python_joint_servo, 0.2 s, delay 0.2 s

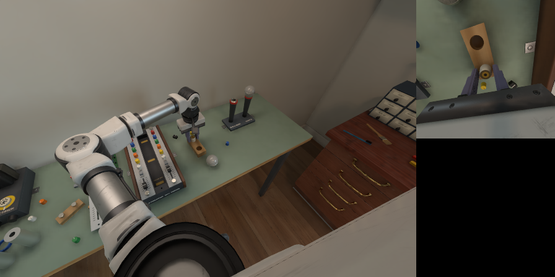R joints -32 87 95 96 93 85 108, 751 -150 842, 0 0 -100, -13 99 0, 32. Torso joints 637. Camera 243 -28 1426, 61 -24 -75, -36 -93 0
arm.servo_j([-0.556, 1.527, 1.662, 1.679, 1.626, 1.480, 1.885])
arm.gripper.move(0.032)
torso.move(0.637)

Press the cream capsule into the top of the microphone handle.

arm.servo_j([-0.557, 1.539, 1.650, 1.683, 1.613, 1.491, 1.884])
arm.gripper.move(0.014)
